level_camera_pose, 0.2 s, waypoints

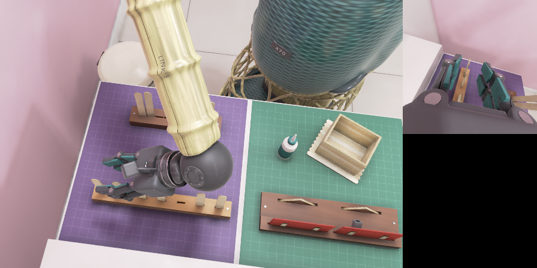R -150 739 230, -77 63 10, 12 0 99, 45. Camera 899, 3 91 41, 100 -3 0
R462685307423563510512500599045

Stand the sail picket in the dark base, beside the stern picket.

R462688307423563509511500599045
